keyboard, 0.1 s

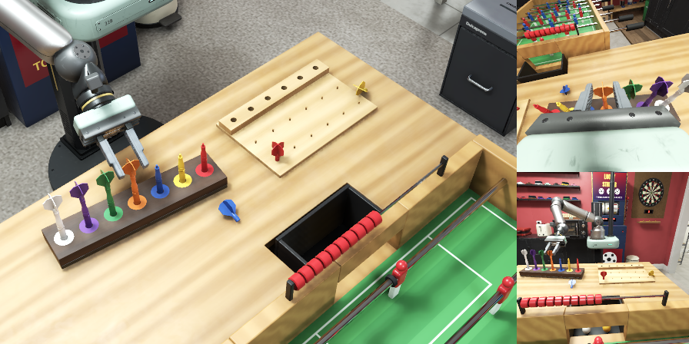R -213 990 861, 49 46 -74, -84 1 -54, 37. Base. Camera 1130, 1 76 65, 100 -1 0

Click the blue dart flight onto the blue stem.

> a2 r9 w5
